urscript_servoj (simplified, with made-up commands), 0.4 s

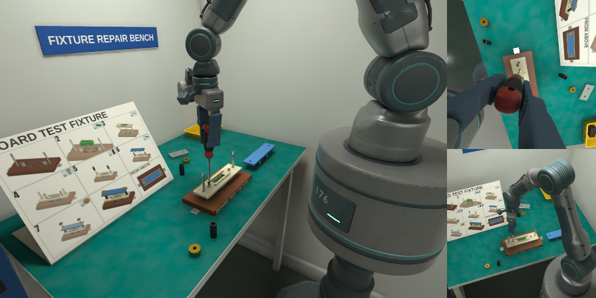R joints 29 24 121 -1 34 141, 427 -221 204, 1 -1 -100, 19 -98 1, 30. Torso joints 258. Base. Camera 589 408 483, -29 -85 -43, -95 32 0
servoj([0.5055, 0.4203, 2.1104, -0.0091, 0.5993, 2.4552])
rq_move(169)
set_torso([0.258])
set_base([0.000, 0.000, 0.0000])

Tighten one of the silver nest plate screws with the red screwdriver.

servoj([0.5128, 0.4067, 2.1063, 0.0147, 0.6202, 2.2710])
rq_move(195)
set_base([0.000, 0.000, -0.0003])
